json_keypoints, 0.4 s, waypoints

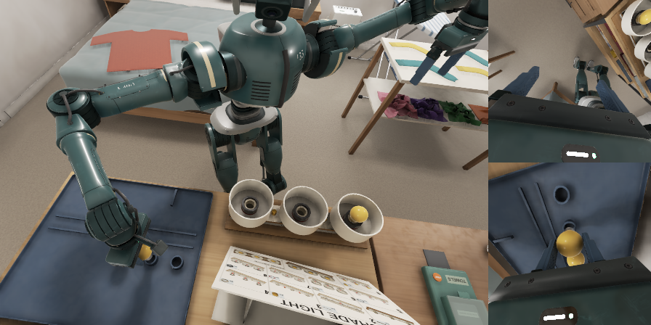R 365 -518 105, 0 0 -100, 83 -55 0, 47. L 351 332 401, 0 0 -100, 0 -100 0, 110. Base. Camera 609 -397 736, -50 31 -81, 45 89 7
{"right": {"points": [364.4, -518.2, 225.2, 336.9, -499.9, 105.2, 392.3, -536.6, 105.3]}, "left": {"points": [350.6, 331.7, 521.5, 350.7, 266.6, 401.5, 350.5, 396.6, 401.4]}, "base": [0.0, 0.0, 0.000]}

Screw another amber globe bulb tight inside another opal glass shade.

{"right": {"points": [368.5, -497.9, 312.0, 341.6, -481.6, 192.1, 393.9, -514.1, 191.8]}, "left": {"points": [350.4, 331.6, 521.2, 350.6, 266.6, 401.3, 350.4, 396.6, 401.2]}}
